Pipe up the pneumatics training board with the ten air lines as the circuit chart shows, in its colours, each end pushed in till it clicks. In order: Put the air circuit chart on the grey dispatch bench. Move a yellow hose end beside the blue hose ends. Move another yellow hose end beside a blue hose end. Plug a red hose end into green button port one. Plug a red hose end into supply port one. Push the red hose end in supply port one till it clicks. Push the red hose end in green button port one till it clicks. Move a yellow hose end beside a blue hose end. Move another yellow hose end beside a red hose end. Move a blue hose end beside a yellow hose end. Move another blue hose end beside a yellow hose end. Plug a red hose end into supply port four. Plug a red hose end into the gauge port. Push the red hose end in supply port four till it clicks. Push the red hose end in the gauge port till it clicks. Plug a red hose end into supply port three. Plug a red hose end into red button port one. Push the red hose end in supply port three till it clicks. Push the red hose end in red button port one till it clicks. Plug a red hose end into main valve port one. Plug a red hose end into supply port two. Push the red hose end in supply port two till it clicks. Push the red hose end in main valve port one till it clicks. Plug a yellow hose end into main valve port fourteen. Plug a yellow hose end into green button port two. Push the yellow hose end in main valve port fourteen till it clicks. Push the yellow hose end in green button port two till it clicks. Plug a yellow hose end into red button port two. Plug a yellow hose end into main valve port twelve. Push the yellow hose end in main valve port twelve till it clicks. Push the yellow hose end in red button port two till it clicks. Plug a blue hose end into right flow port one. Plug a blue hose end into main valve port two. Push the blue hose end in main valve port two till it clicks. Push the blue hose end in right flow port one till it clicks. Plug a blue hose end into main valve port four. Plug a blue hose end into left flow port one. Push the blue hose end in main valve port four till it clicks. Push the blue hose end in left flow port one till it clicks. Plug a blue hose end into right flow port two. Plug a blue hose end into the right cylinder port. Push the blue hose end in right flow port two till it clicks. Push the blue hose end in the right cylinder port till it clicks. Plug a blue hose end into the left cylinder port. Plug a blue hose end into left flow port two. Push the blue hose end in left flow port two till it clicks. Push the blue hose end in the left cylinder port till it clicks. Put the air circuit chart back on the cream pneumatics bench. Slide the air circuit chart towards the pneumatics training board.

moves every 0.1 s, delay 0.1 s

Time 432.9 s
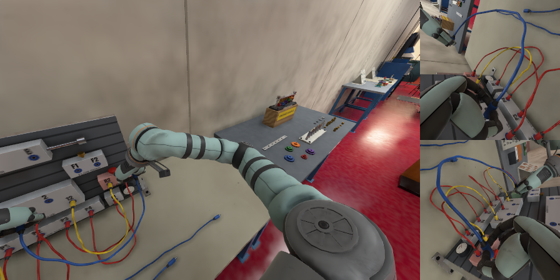C535 R439593329486584553415518450003t515527590i517548592m505538554e529575339 L389602294459590517430481431002t514472590i516452591m505462553e393600215 E462531

R467493497503489503500t501513494i501488492 L492521527494507494500t502487493i502512493
R474499503503492503500t502515493i503486491 L491518525496505496500t502485492i500514491
R481504509502495502500t502517491i503485489 L490513520498503497500t503484491i498515490
R488505509t502518490i503483488 L493508513499502499500t504482490i502517488
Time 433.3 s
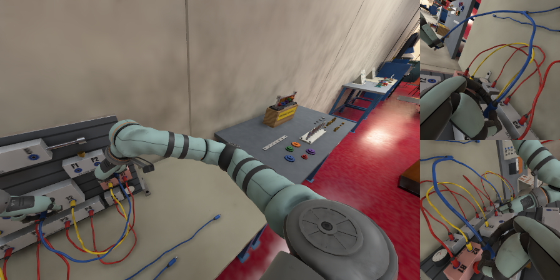C535 R427593330478581554422517441002t515528591i516548592m506538553e520576335 L385610305468594513423482438001t514471590i516452591m506463553e397598225 E462531

R494504508501499501500t503519488i504481486 L496505508t504482489
R498502504t503519489i504482487 L498501504
Rt502515492i503486490m500500499 L500499501t504485492i503515490
Rt501510495i502490494 Lt503489495i502511493m500499499
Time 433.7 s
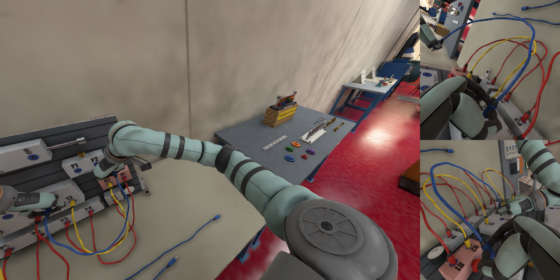C535 R425594332476581554422517440002t515528591i515548592m506538553e519577335 L384612307468594513423482439001t514471590i516452591m506463553e397597227 E462531

Rt501509495 Lt502492497i501509495
hold
hold
hold
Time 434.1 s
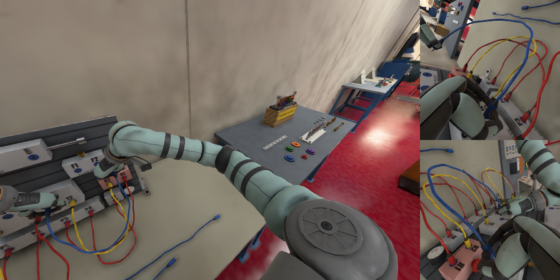C535 R425594332476581554422517440002t515528591i515548592m506538552e519577335 L384612307468594513423482439003t515472590i515452591m506462552e397597227 E462531

L500498500
hold
hold
L498499502500502499500
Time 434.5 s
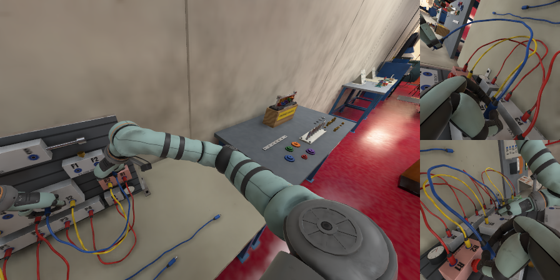C535 R425594332476581554422517440002t515528591i515548592m506538552e519577335 L383612308468594513423482439003t515472590i515452591m506462552e397597227 E462531

L495499505499503499500
L494499507499503500500
L493499508500502500500m500501501
L493499507t501489495i502510494
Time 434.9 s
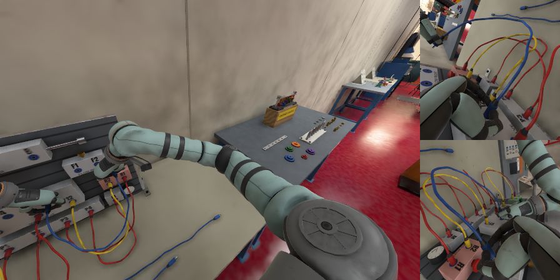C535 R425594332476581554422517440002t515528591i515548592m506538552e519577335 L381613310469594514420482442003t515472590i515452591m506462552e397595230 E462531

R501498499 L494498506t502487493i503512492
L496498504t502485492i503514491
L496498503t502484491i504515490
Lt502482490i504517489
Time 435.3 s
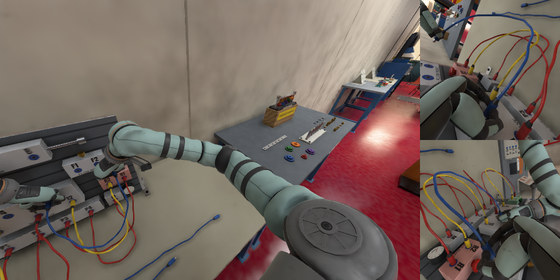C535 R424594332476581554422517440002t515528591i515548592m506538552e519577335 L378613313469594514420483443001t516471590i515452591m506463553e397592234 E462531

L497498502500500500500i504518488
Lt501482490
hold
Lt500483491i504517489
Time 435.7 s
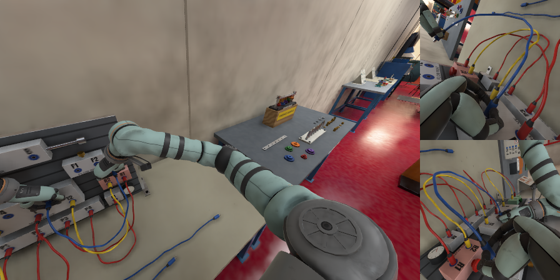C535 R424594333476581554422517440002t515528591i515548592m506538552e518577335 L378613313469594514420483443001t517470590i516452591m506463553e397592234 E462531

L498499500t500492496i502509495
L500499500t500501500i500501500
Li499499500
L501499499t500501500i499499500
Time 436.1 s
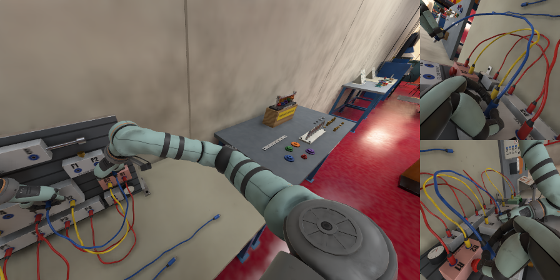C535 R424594332476581554422517440002t515528591i515548592m506538552e519577335 L378613313469594514420483443003t517472590i516451592m506463553e397592234 E462531

Lt500501500i500498500
Lt500503501i500497500
L503498497504500500500t498506500i499494499m500501504
L504497495510500500500t498506501m500500505
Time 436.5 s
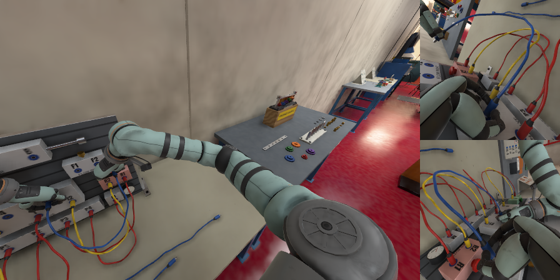C535 R425594332476581554422517440002t515528591i515548592m506538552e519577335 L379613313469594516420484442008t517475590i515447592m506463554e397593232 E462531

L505498493515500501500t498502500i499497500m500500506e508525482
L506498491520499501500m500500505e513532478
L506498491520499501500t499499500m500500504
L505498492515499501500
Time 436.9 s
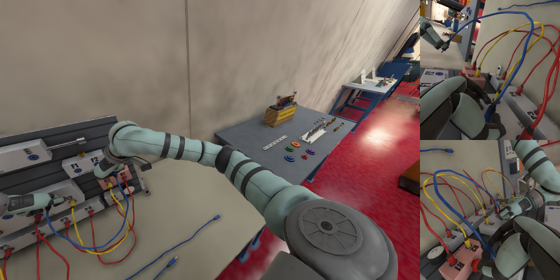C535 R425594332476581554422517440002t515528591i515548592m506538552e519577335 L381612311468587537421497439012t515477591i514444592m506463560e400603225 E462531

L504499496509500500500m500500502
L501499499504500500500
hold
hold
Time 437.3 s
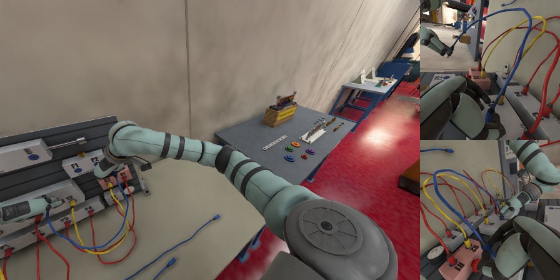C535 R425594332476581554422517440002t515528591i515548592m506538552e519577335 L381612310468582547421504439011t515477591i514444592m506463562e404609220 E462531

Li500501500
L502498498t500495500i501505500
L503498498
L503499499i501505500
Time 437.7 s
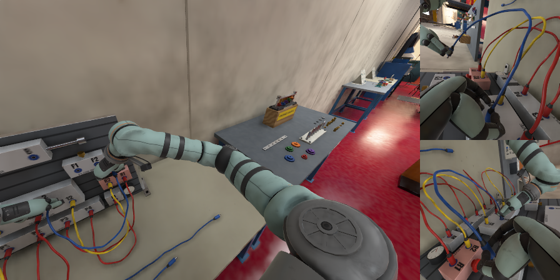C535 R425594332476581554422517440002t515528591i515548592m506538552e519577335 L382612309468582547421504439007t515474591i515447592m506463562e404610219 E462531

Li500505500
L501498501t500499500i500505500
Lt500499500i500505500
L500498501t500498500i501505500
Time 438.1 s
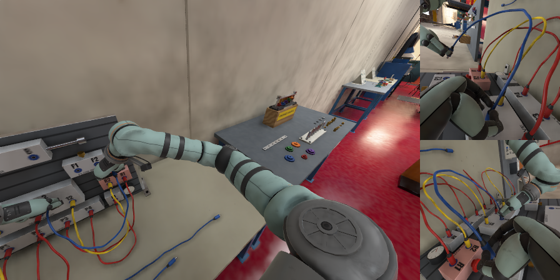C535 R425594332476581554422517440002t515528591i515548592m506538552e519577335 L382612310468582547421504439002t515472591i515453592m506463562e404609220 E462531

L500499501t500496500i501505500
L500498501t500499499i500502499
Lt500496497i501504497m500500499
L500497502t500493496i501507495m500500497
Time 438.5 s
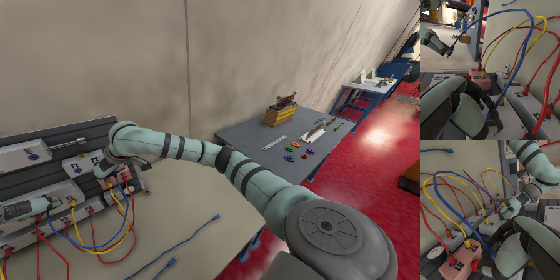C535 R425594332476581554422517440002t515528591i515548592m506538552e519577335 L381612310468582547421504439001t515472591i516454592m506463562e404609221 E462531

L500497502t500492496i501507495
L500497502m500500497
L499497502m500500497
hold
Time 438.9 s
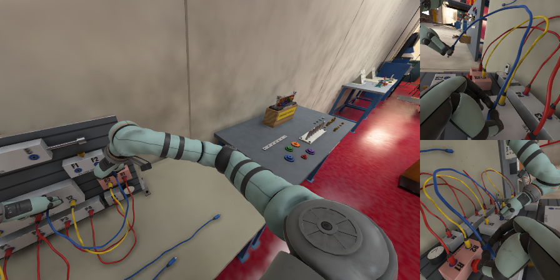C535 R424594332476581554422517440002t515528591i515548592m506538552e519577335 L381611311468582547421504439001t516472591i516455592m506463558e403609221 E462531

hold
Lt500491496i502508496m500500497
hold
hold
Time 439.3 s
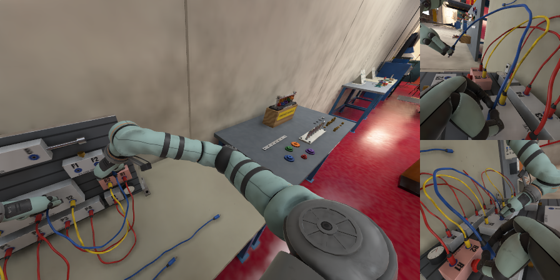C535 R424594332476581554422517440002t515528591i515548592m506538552e519577335 L381611311468582547421504439000t517472591i518455592m506463555e403609221 E462531

L500498501m500500498
L500498502
L498498503
L497498504
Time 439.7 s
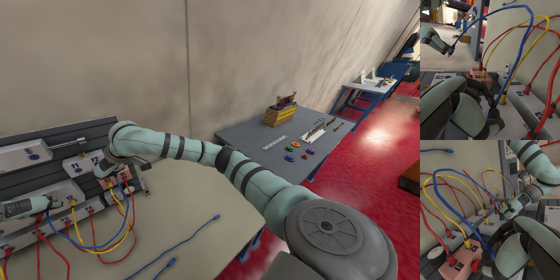C535 R424594332476581554422517440002t515528591i515548592m506538552e519577335 L381611311468582547421504439000t518472590i520456592m506463554e403609222 E462531

L495498506
L494499507
hold
L497499504500500501500
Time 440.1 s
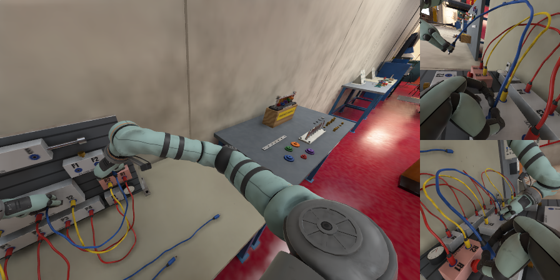C535 R424594333476581554422517440002t515528591i515548592m506538552e518577336 L379611313468582547421504439000t518472590i520455592m506463553e402607223 E462531

hold
hold
L498499502m500499499
L499499501t497494498i497505497m500500501
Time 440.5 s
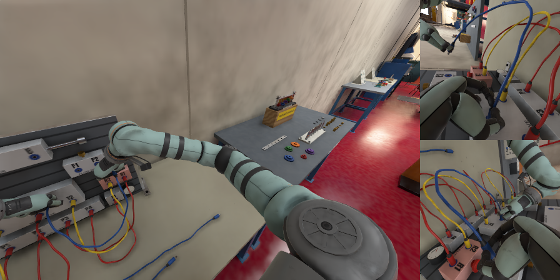C535 R424594333476581554422517440002t515528591i515548592m506538552e518577336 L379611313467582547421503439000t519471590i520455592m506463553e402607223 E462531

L501499500t496500499i496498499m500500505
L501498500t496505500i496491500
Lt498506501i498490500m499501507
L501497500t498506501i498489501m499500505
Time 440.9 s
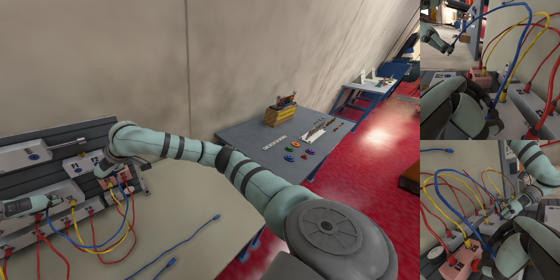C535 R424594332476581554422517440002t515528591i515548592m506538552e519577335 L380611312467582547421503439005t517473589i516448591m506463559e403608222 E462531

L501496499t497506501i499495500
L501494498i499499500
L504489495t499500500m500500501
R501498499 L505485493
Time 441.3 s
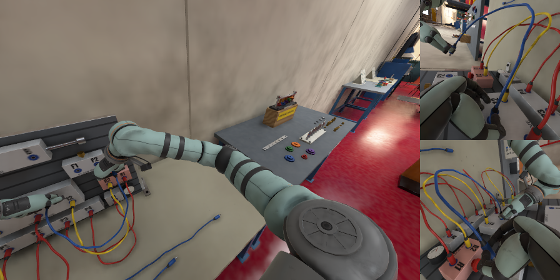C535 R425594332476581554422517440002t515528591i515548592m506538552e519577335 L381609311467582547421503439013t514479590i514444591m505463562e402607221 E462531

L505485494e498497502
L504489496
L503494498
hold
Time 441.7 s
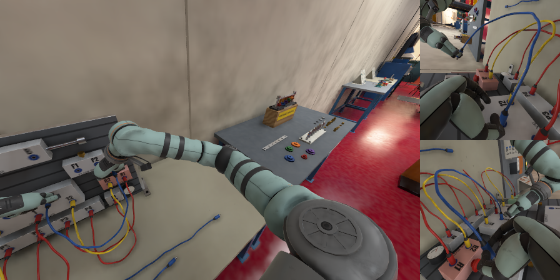C535 R425594332476581554422517440002t515528591i515548592m506538552e519577335 L382604309467582547421503439012t514477590i514444592m505463562e402607221 E462531

hold
L499494496t500501500i500499500
R501498498 L498489491499500501500
R499498494499500499500 L496482485497500503500
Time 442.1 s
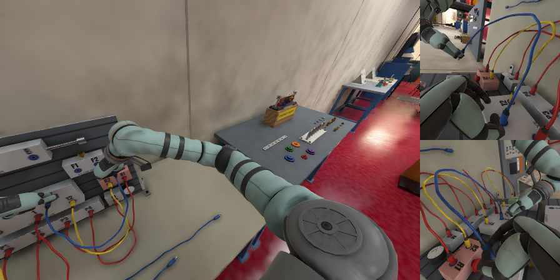C535 R425594332476581554422517440002t515528591i515548592m506538552e519577335 L382602308467582547421502439012t514478590i514443592m505463562e400606220 E462531

R496497489498501498500 L494476481497500504500
R489496485496501496500 L492471477497501504500
R482496483494502495500 L491468475496501504500
R476497485492502495500 L489468475495500505500e480476490
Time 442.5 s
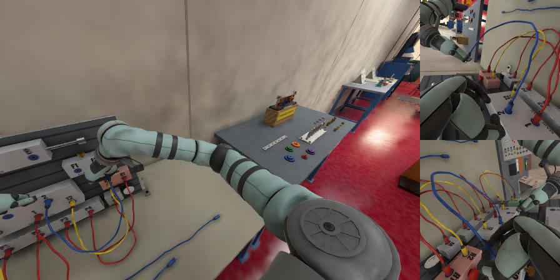C535 R419594326482585549422518440002t515528591i515548592m506538552e512574332 L378591298461582543421494439013t514478590i514443592m505463562e391598214 E462531

R471496490492502495500t500511495 L487468477496500505500e482475492
R471496494493502495500t500513493i502488492 L486470483496500504500e484474494
R473496495494502496500t501514493i503486491 L486473488497500504500
R481496497495502497500t502516491i503484489 L489479493498500503500
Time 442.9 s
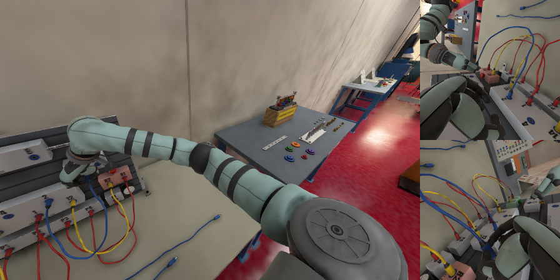C535 R407593323491591539421518441002t513528590i517548592m506538552e498568325 L371579290456581538421485440013t514478590i514443592m505463562e385587211 E462531

R489497499t503517491i502483488 L493486497498500502500
R496497500499500500500t504519489i504481486 L497492499
R500498500t504517490i504483487 L501496500500500501500
Rt503513494i503486491
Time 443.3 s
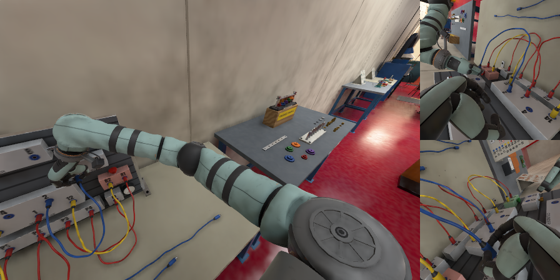C535 R403593323493593537421518441001t513529590i515548592m506538552e494565322 L369575290454581537422483440013t514478590i514443592m505463562e383583211 E462531

Rt503508496i502490494
R502498499
hold
L502499500
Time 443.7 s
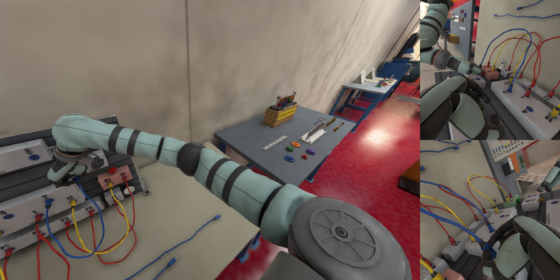C535 R403593323493593537421517441002t514528590i515548592m506538552e494565322 L369575290454581537422483440013t514478590i514443592m505463562e383583211 E462531

hold
hold
L502498500
hold
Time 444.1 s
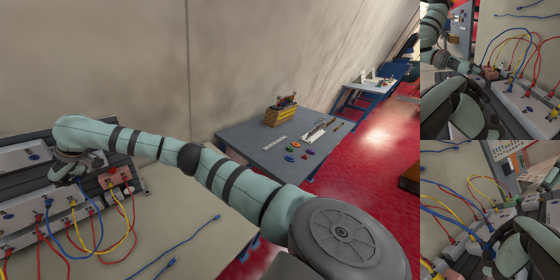C535 R403593323493593537421517441002t514528590i515547592m506538552e494566322 L369575290454581537422483440013t514478590i514443592m505463562e383584211 E462531

hold
hold
hold
hold
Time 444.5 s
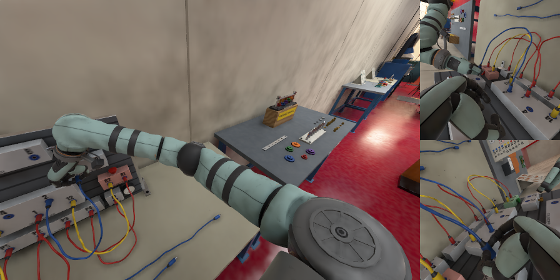C535 R403593323493593537421517441002t514528590i515547592m506538552e494566322 L369575290454581537422483440013t514478590i514443592m505463562e383584211 E462531

hold
hold
hold
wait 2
R500499502499502499500
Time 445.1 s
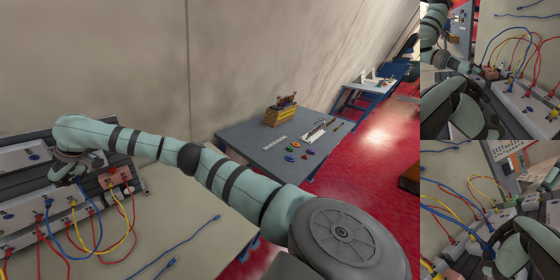C535 R403593323493593537421517441002t514528590i515547592m506538552e494566322 L369575290454581537422483440013t514478590i514443592m505463562e383584211 E462531

R498500506497504499500
R496500508497505499500
R495499509497504499500
R496499508498502499500t501511495i502489493
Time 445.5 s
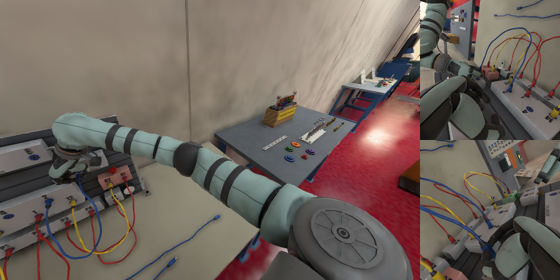C535 R402593325497594534418517445002t514528590i515547592m506538552e492564320 L369575290454581537422483440013t514478590i514443592m505463562e383584211 E462531

R498499506t502513494i503487491
R499498505t502515493i503486490
R499498506t503514493
R499498506t501511495i502489493
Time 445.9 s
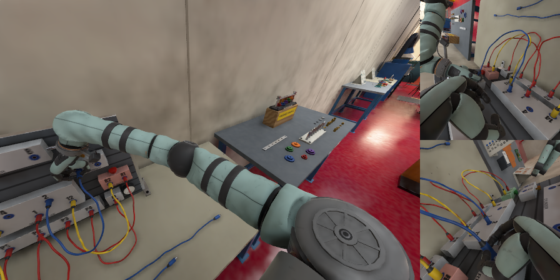C535 R400594328498595532418517445002t515528590i515547592m506538552e489562318 L369575290454581537422483440013t514478590i514443592m505463562e383584212 E462531

R500498506t501513494i503487491
Rt500515493i503486490
R501498505t501517491i504484488
Rt501518490i504482487
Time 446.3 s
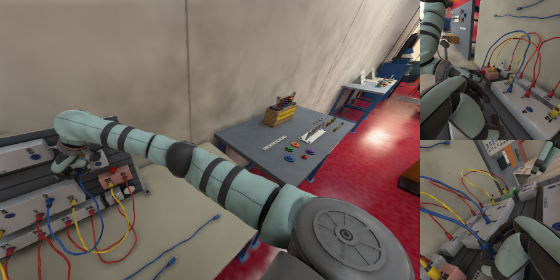C535 R399594329497595532418517445002t516528590i516548592m506538552e488562318 L369575290454581537422483440013t514478590i514443592m505463562e383584213 E462531

Rt501519489i504482486
hold
hold
hold
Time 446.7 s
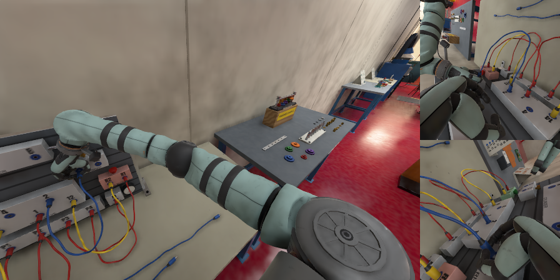C535 R399594329497595532418517445002t516528590i516548592m506538552e488561318 L369575290454581537422483440013t514478590i514443592m505463562e383584213 E462531

hold
R501496506t501521487i505480483
R501495507t501522485i505478481
Rt501522485
hold
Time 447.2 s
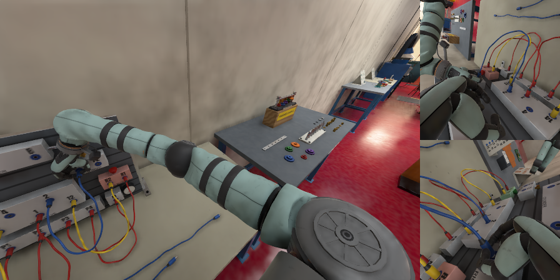C534 R399593330498595532418517445001t517529590i516548592m506538552e488561318 L369575290454581537422483440013t514478590i514443592m505463562e383584213 E462531

R502497506
Rt501522485
hold
hold
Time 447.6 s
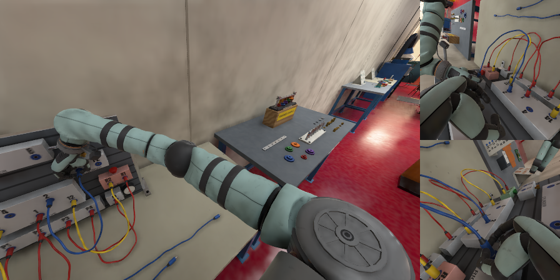C534 R399593330497595532418517445001t517529590i516548593m505538552e488561318 L369575290454581537422483440013t514478590i514443592m505463562e383584213 E462531

R502497504t501515491i503484489
R502498502t500504498i500495498
R502498501t500499500i500501500
R502498500t500498500
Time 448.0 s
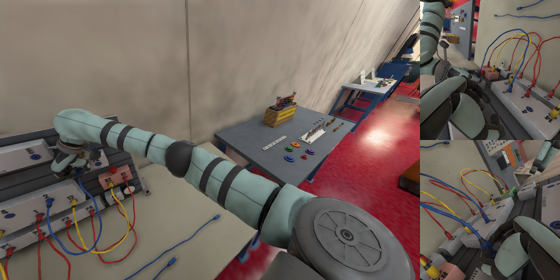C535 R399593330497595533418517445002t517529590i515549593m505538552e488561318 L369575290454581537422483440013t514478590i514443592m505463562e383584212 E462531

Rt500498500i501502500
R502499500501500501500t500498500i500502500
R504499498502499505500t499494500i499508499m500500502 L502498499
R506498496504498510500t498493500m500499507
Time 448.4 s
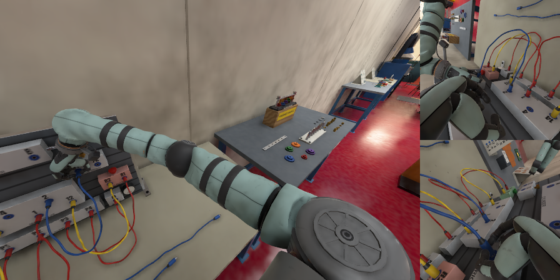C535 R399593329497594533418517445005t517527590i516551593m505538552e488561317 L369575290454581537422483440013t514478590i514443592m505463562e383584211 E462531

R508499493506496516500t498496500i499504499m500499508
R510499492508495520500t498500500
R510499492507495518500m500500504
R507499494505496513500i500499500
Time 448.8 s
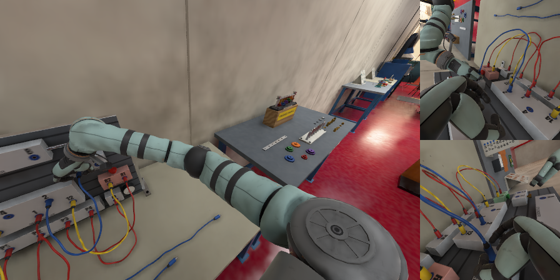C535 R401593327471586542419502442012t515522590i515557592m505536560e502575326 L369575290454581537422483440013t514478590i514443592m505463562e383584211 E462531

R504499497503498507500t500501500
hold
Rm500500501
hold
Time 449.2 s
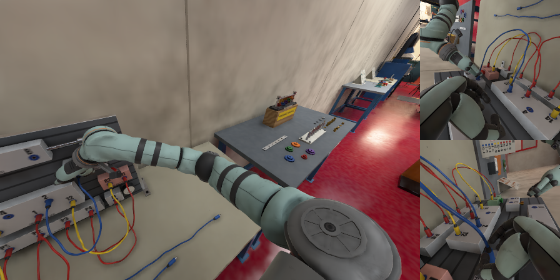C535 R402593326463582544421497439011t514523590i515556592m505536562e505578327 L369575290454581537422483440013t514478590i514443592m505463562e383584211 E462531

Rt500502500i500497500
R501498499499500500500t500504500i500495500
R501497498t500504500i500495500
Ri501495500
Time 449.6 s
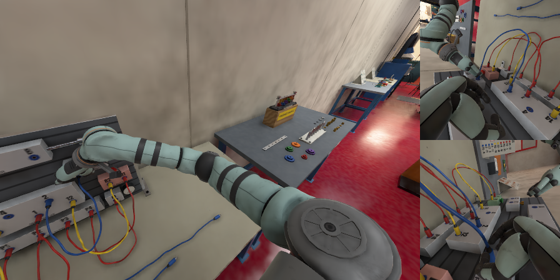C535 R402593325463582544421496439008t515524590i515554592m505536563e505577327 L369575290454581537422483440013t514478590i514443592m505463562e383584211 E462531

R501498499t500502500i501495500
R501498500t500502500i501495500
R500498501t500502500i500495500
R500498501t500503500i500495499
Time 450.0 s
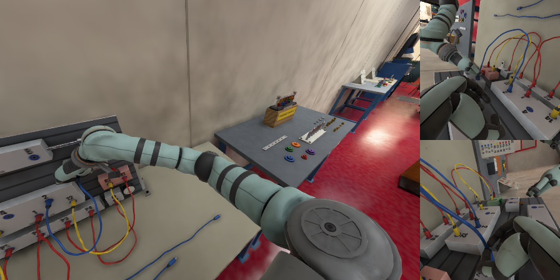C535 R401593325463582544421496439002t515528590i516548592m506536563e504577327 L369575290454581537422483440013t514478590i514443592m505463562e383584211 E462531

R500498502t500500499i500499499
Rt500503498i501496497m500500499
R499498503t500506497i501494496m500500497
R499497503t500508497i501493496
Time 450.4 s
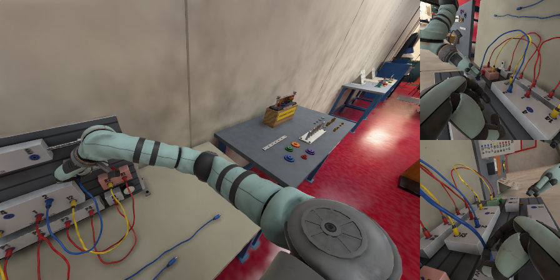C535 R401593326463582544421496439001t515528590i516546592m506536562e504577327 L369575290454581537422483440013t514478590i514443592m505463562e383584212 E462531

R499497503500500500500m500500497
Rm500500497
hold
hold
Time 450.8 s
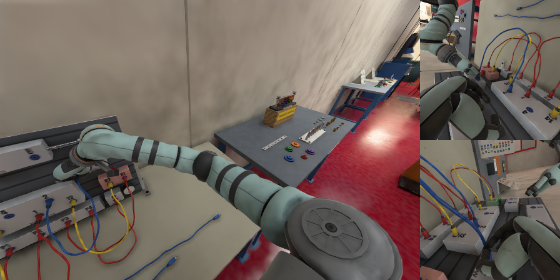C535 R400592326463582543421496439001t516528590i516546591m506537558e503576327 L369575290454581537422483440013t514478590i514443592m505463562e383584212 E462531

R501500504m500500497
R501500505
R499500507
R498500509t499508496m500500498
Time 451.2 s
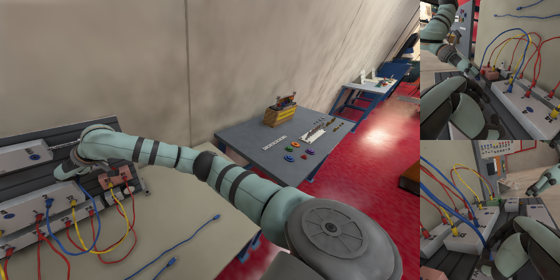C535 R400592326463582543421496439001t516528590i516546591m506537556e503577327 L369575290454581537422483440013t514478590i514443592m505463562e383584212 E462531

R497500510
R497501511
R498501509i501493498m500501499
hold
